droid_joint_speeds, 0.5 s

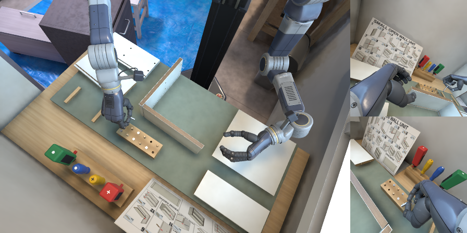R joints 49 70 -88 81 71 -54 29, 577 -159 161, -16 27 -95, 98 16 -12, 0, tips 18 37 106, 19 55 108, 7 44 67, -10 41 60, -21 41 54. L joints 39 18 -18 86 73 -73 5, 536 178 200, 6 -93 -36, -100 -6 -1, 33, tips 15 -23 124, 21 -71 125, 4 -71 125, -13 -72 122, -28 -73 109. Torso joints 681. Base. Camera 762 39 840, -35 -7 -93, -38 92 7

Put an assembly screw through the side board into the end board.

[0.38, -0.01, 0.19, -0.04, 0.45, -0.32, 0.04, 0.99, 0.000, 0.000, 0.000, 0.000, 0.000, 0.000, 0.000, 0.000, 0.000, 0.000, 0.000, 0.000, 0.000, 0.000, 0.000, -0.25, 0.01, -0.28, 0.38, -0.72, 0.12, 0.32, 0.65, 0.000, 0.000, 0.000, 0.000, 0.000, 0.000, 0.000, 0.000, 0.000, 0.000, 0.000, 0.000, 0.000, 0.000, 0.000, -0.001, 0.000, 0.000, 0.000]
